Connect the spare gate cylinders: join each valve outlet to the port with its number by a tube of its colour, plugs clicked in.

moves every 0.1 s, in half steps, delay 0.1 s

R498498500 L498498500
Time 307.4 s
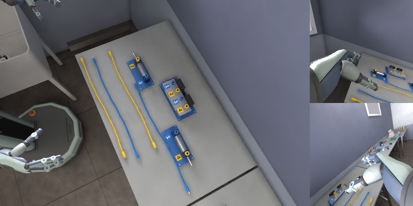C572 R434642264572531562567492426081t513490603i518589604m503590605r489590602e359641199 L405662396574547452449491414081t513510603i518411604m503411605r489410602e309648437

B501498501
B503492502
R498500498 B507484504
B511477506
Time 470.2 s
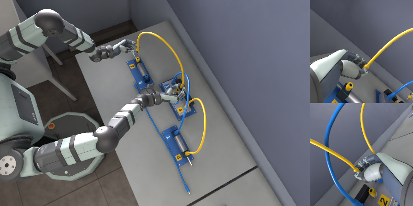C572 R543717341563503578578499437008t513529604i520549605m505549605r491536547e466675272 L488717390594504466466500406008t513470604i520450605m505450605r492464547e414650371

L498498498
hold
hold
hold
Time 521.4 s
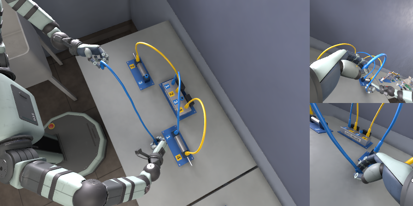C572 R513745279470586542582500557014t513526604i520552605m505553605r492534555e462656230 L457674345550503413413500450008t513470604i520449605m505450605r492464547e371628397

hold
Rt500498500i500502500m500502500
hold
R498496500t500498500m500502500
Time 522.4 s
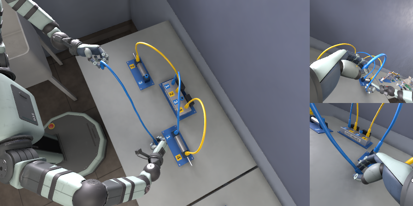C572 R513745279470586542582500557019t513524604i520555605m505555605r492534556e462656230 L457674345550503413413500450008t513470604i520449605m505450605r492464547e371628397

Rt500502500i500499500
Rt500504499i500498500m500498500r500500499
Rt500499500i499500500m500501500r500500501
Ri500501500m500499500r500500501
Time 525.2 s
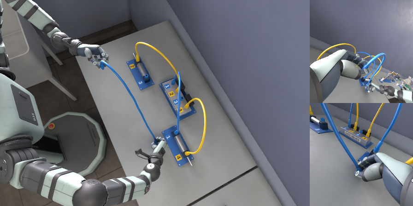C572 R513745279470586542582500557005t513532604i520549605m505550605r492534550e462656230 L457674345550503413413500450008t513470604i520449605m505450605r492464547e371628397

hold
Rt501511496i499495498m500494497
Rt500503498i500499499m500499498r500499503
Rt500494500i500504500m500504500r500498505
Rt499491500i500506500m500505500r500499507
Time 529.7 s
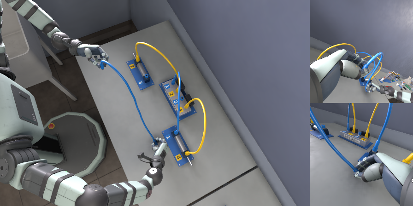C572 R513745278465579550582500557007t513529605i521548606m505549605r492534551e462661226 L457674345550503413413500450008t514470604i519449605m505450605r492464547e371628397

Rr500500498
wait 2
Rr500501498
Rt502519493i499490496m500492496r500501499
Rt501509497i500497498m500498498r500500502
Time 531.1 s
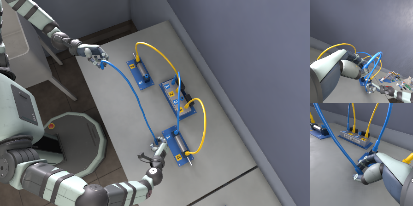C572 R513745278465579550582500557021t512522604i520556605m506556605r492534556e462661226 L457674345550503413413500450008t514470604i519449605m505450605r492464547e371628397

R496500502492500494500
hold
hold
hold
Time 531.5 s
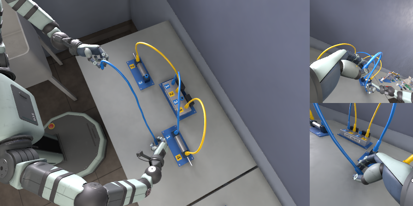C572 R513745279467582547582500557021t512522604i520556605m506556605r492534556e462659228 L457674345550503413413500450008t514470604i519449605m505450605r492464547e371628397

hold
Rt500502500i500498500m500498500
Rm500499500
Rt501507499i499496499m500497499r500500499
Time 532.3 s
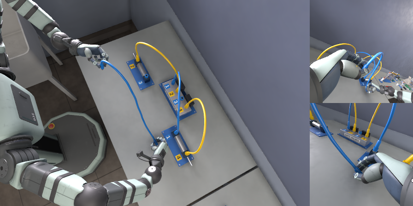C572 R513745279467582547582500557014t513527604i520553605m506553605r491534555e462659228 L457674345550503413413500450008t514470604i519449605m505450605r492464547e371628397

hold
hold
hold
Rm500498500r500500499
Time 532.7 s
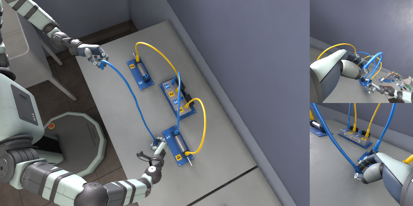C572 R513745279467582547582500557015t513526604i520554605m506553605r492534556e462659228 L457674345550503413413500450008t514470604i519449605m505450605r492464547e371628397

Rt500503500i500496500m500495500
hold
Ri500496500m500495500
Rt500498500m500500499
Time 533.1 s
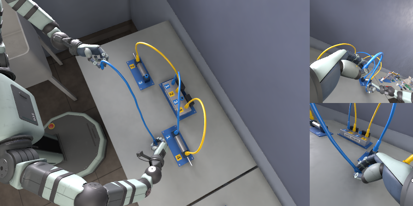C572 R513745279467582547582500557011t513527604i520551605m506550606r492534555e462659228 L457674345550503413413500450008t514470604i519449605m505450605r492464547e371628397

Rt500506498m499496498
Rt501515495i499495498m499494497r500500498
Rt502521493i499493497m499491496
Rt502518493i498492497r500500497
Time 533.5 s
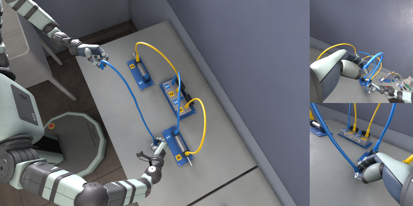C572 R513745279467582547582500557009t513528604i520550605m505549605r492534554e462659228 L457674345550503413413500450008t514470604i519449605m505450605r492464547e371628397

Ri498491497m500491496
Rt501517494m500490496r500500498 Lt500481492m499509496
Rr500500498
Rr500500498
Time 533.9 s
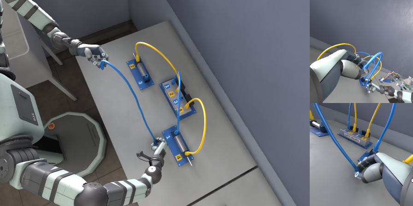C572 R513745279467582547582500557008t513529604i519550605m506549605r492534552e462659228 L457674345550503413413500450008t513470604i519449605m505450605r492464547e371628397

hold
Rt502518493r500500498
R498496500500502500500
R498488500500510500500 L498498500504496504500e499482480
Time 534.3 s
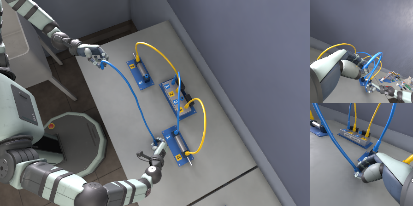C572 R513745279467582547582500557008t513529604i519550605m506549605r492534549e462659228 L457674345550503413413500450008t513470604i519449605m504450605r492464547e371628397

R496478500502520498500t501518493r500501499 L496498500506492508500
R494468502502528498500 L494500498509488513500
R492464502502534500500 L496502500511484515500
R492460506504536500500 L498504500513482515500
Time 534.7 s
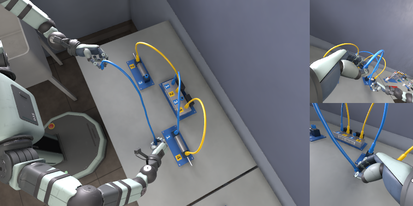C572 R513740279476582552590499543008t514529604i519550605m506548605r492535548e459653226 L457674345555512417417497444008t513470604i519449605m504450605r492464547e369622391

R489462509504538498500r500501499 L502508500513482515500
R489464513504536498500 L502512500511482515500
R487464517504536500500 L502514502509482515500
R485464521506536498500 L504518504509482513500
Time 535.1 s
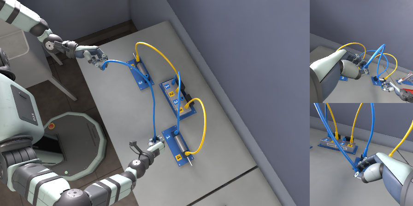C572 R512733281492580560599498516008t514529604i519550605m506548605r492536547e454644225 L458677345563525427426494433008t513470604i519449605m504450605r492464547e367612374

R482464525508536498500 L504522504511482513500
R480468529508536498500 L504528502509482513500
R480470531508536496500 L506530502507482510500e522500427
R480472531510536497500 L506532504508482508500e526506439
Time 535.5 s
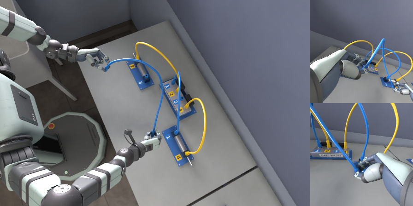C572 R509726287510577563599496489008t514529604i519550605m506548605r492536547e450636228 L460683346569537438436493424008t513470604i519449605m504450605r492464547e369608355

R480474535512536497500 L506534506508482508500e532510438
R484476539512534497500 L510536507508484506500e539514444
R491480544514532497500 L514538507506484504500e546520461
R505484552516534495500 L523542511504484502500e555526483
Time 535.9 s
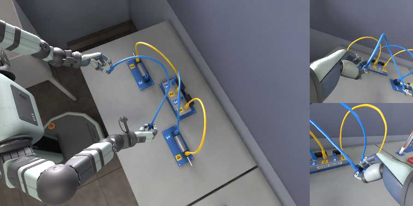C572 R507720294529571564593495463008t514529604i519550605m506548605r492536547e449630240 L463690347574544449446494416008t513470604i519449605m504450605r492464547e375610342

R518488561516534493500 L535542518504484500500e566532504
R534492570519530491500 L545544525502484498500e575540522
R546496575521528489500 L552546529500484496500e580548539
R554500575523528487500 L558546530500486492500e583558561
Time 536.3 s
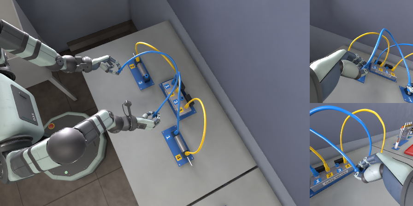C572 R514717307549560563581495442008t514529604i519550605m506548605r492536547e451632263 L471700352580545459456496410008t513470604i519449605m504450605r492464547e388616342

R558502574523526487500 L562546532499488488500e578568573
R564502570523522483500 L562548534497490486500e572578572
R569502560523520481500 L562546536497492482500e563582560
R573502550525516477500 L562540534495492478500
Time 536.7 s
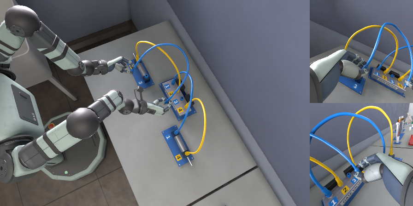C572 R528717323566543562569498428008t514529604i519550605m506548605r492536547e454645280 L486711359586537465463498407008t513470604i519449605m504450605r492464547e405630356

R572502540527512476500 L558532530493494476500
R558502528526508473500 L547522521492496471500
R543500517524504473500 L531514516490498469500
R524500507522502475500 L515506511492500471500
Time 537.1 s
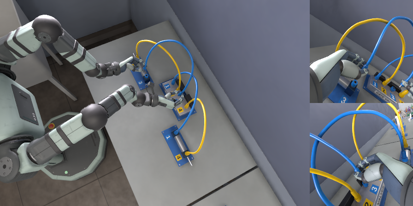C572 R543718331576519562563500422008t514529604i519550605m506548605r492536547e457663289 L498717364593517467467499406008t513470604i519449605m504450605r492464547e415646362

R508498502517500481500 L504500504493500478500
R500498500509500488500 L500500500497500488500t502481493
hold
hold
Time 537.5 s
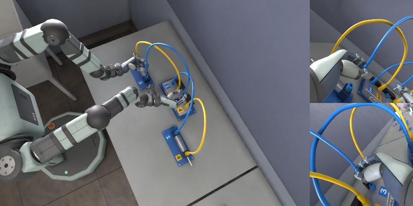C572 R546717332578504563563500422008t514529604i519550605m506548605r492536547e457672291 L500717366594504467466500406008t513470604i519449605m504450605r492464547e418654364

hold
R498498498 Lt501487495i500508498m500507497
hold
R498498496 L498496498t501486495
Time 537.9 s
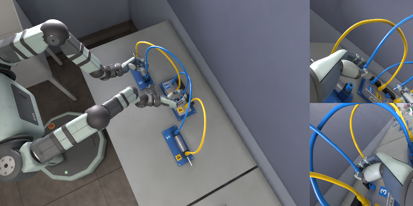C572 R546717332578504563563500422008t514529604i519550605m506548605r492536547e457673291 L500717366594504466466500406008t513470604i520449606m504450605r492464547e418654364

hold
hold
Rt500518493
hold
hold
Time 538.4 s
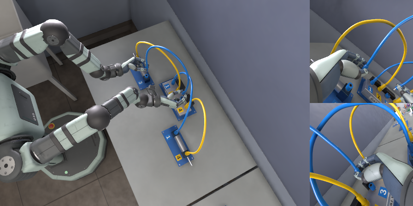C572 R546717332578504563563500422008t513529604i519550605m506548605r492536547e457672291 L500717365594504466466500406008t513470604i521449606m504450605r492464547e418654364

R502510498492500496500 L498522498509502490500
R506524496484500493500 L500544496515502485500
R506536498488500495500 L500550494513500489500t501485495i498508497
R500534498 L498538498
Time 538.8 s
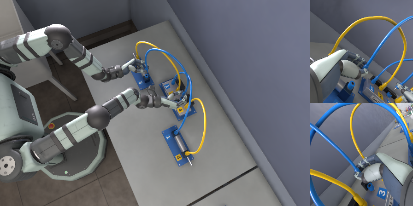C572 R547720331578505563563494422008t513529604i519550605m506549605r492536547e457676291 L500722365594501466466507406008t513470604i521449606m504450605r492464547e420661363

R494520498 L496522498
Lt501486495
hold
R498500500 L496498500
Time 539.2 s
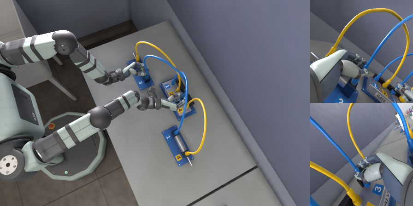C572 R547725332578506562563492423008t513529604i519550605m506549605r492536547e457680292 L501727365594499466466510406008t513471604i520449605m504450605r492464547e421667363

hold
hold
hold
R496498496 L496498502
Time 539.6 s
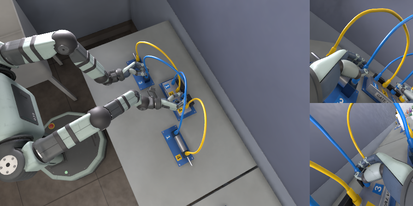C572 R548725332578506562563492423008t513529604i519550605m506549605r492536547e457681292 L500727365594500466466510406008t513471604i520449605m504450605r492464547e421667363

R496500494 L494500502
R496504496 L494504502
R496508498 L496508500
R498510500 L498512500
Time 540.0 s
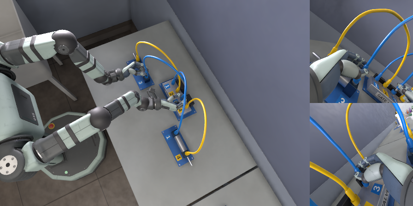C572 R547726331578506562563492423008t513529604i519550605m506549605r492536547e457681292 L500728365594500466466510406008t513471604i520449605m504450605r492464547e421667363

R498512500 L498514498
hold
R496504498 Lt500484494m500508497
L498504500t500482493i498510497m500508496
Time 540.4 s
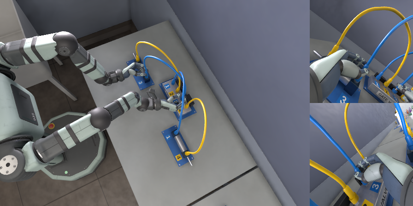C572 R547728331578505562563492423008t513529604i519550605m506549605r492536547e457683292 L500729365594499466466510406008t515471604i520449606m505451605r492464547e422669363

Lt500480492i498511496m500509496
hold
hold
R498510500t500519492i499490496m499490494 L498510498t501478491i498512496m500510495
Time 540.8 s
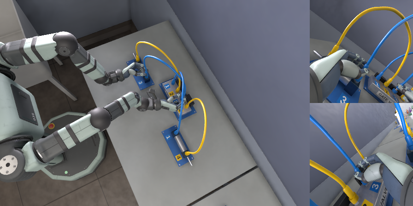C572 R547728331578505562563492423008t513529604i519550605m506549605r492536547e457684292 L500729365594499466466510406008t515470604i520449606m505451605r492464547e422669363

R498516500t500521491i499489496m499489494 L498514498t501477490i498513495m500511495
R496518500 L498518498
R496518500 L500518498
R498518500 L500516498
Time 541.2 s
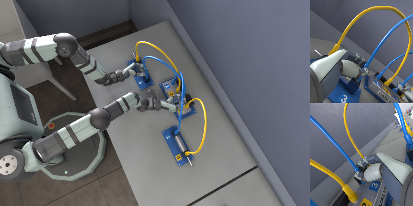C572 R547729331578505562563492422008t515529604i521550605m507549605r492536547e456685292 L499731365594499466466510406008t516470604i521449606m507450605r492464547e422670363

hold
hold
hold
hold
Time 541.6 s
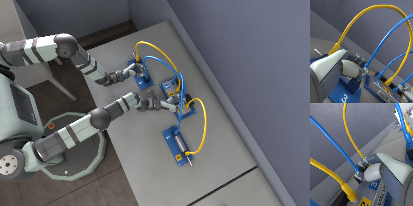C572 R547729331578505563563492423008t515529604i521550605m507549605r492536547e456686292 L500731365594498466466511406008t517470604i521448606m507450605r492464547e422671363

hold
Rt499522490i497488495m497488494 Lt499475488i496514494m498512493
Rt499524489i497487494m497487493 Lt499474487i496515494m498513493e500504504
Le495502520
Re494510508 Le494504528
Le495504524
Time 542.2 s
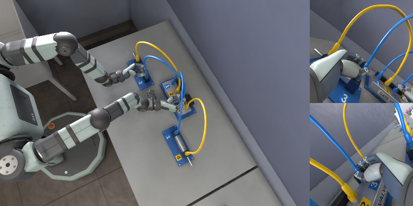C572 R547729331578504563563492423007t515529604i520550605m505549605r492536547e456686292 L500731365594498466467511406007t517469604i519448606m507450605r492464547e422671365

Le493502522
Le495508522
Le495512520
Le495512520
